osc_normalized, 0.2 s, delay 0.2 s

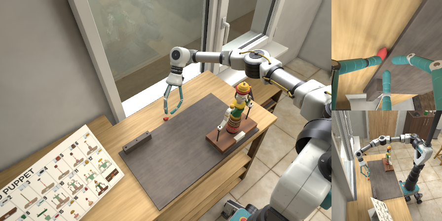R 665 -63 54, -23 54 -81, -92 15 36, 22, tips 0 -17 200, 15 8 200, -15 9 200. Base. Camera 79 413 950, 51 -40 -76, -68 -73 -7

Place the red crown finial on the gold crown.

[-0.002, 0.006, -0.002, 0.000, 0.000, 0.000, 0.75, 0.000, 0.000, 0.000, 0.000, 0.000, 0.000, 0.000, 0.000, 0.000, 0.000, 0.000, 0.000]
